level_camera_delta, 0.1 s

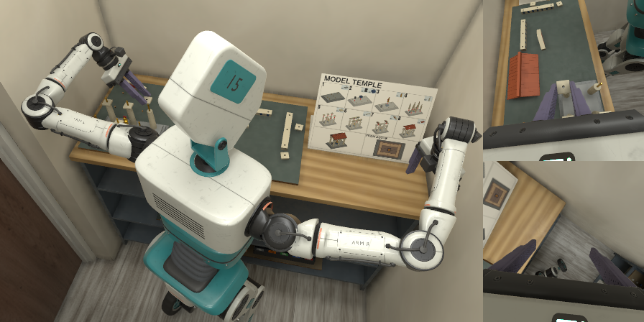R 548 911 606, 9 100 2, 26 0 -97, 128. L -345 973 1042, 55 83 -10, -19 0 -98, 30. Base. Camera 2030, 1 79 61, 100 -2 0

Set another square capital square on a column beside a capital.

L500504500500500500488 B500500500
